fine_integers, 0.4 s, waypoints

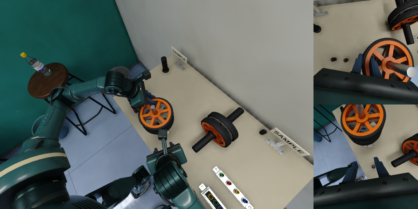R 380 79 197, 15 47 -87, 96 -30 0, 48. L 469 276 179, 41 -20 -89, -43 -90 1, 20. Base. Camera 379 -30 748, 14 43 -89, 79 -59 -16
37978,7912,19706,-22374,-16515,-5861,4797,46895,27622,17872,28760,-6498,6967,1997,0,0,0

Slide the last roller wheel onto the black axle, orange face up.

37957,7925,19716,-22373,-16516,-5863,4797,46878,27633,17685,28767,-6492,6954,3544,-2,5,0
